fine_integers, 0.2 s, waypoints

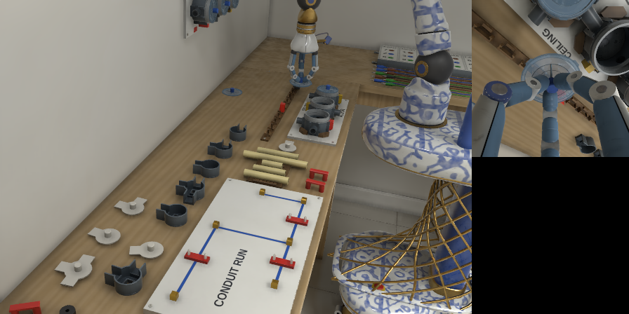R 453 11 111, -2 1 -100, -25 97 1, 8, tips 0 -10 145, 11 6 146, -11 6 146. Base. Camera 241 1546 655, 23 -84 -49, -96 -29 5
45259,1146,11096,3902,-30991,-181,802,0,-1003,14542,1136,635,14595,-1141,620,14600,0,0,0

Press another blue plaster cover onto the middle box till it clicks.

40111,4506,10737,11084,-28998,-608,0,0,53,13937,-357,-161,13699,438,-196,13703,1,-8,0
